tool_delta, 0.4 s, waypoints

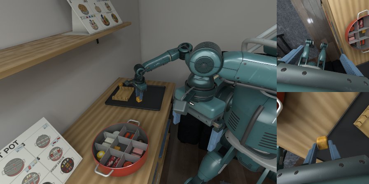R -28 579 896, -6 99 9, -54 -11 84, 33. L 132 323 306, 0 100 0, -54 0 84, 110. Base. Camera 725, -3 52 85, 100 6 0

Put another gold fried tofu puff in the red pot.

R618409497494504469498 L500500500 B500500500
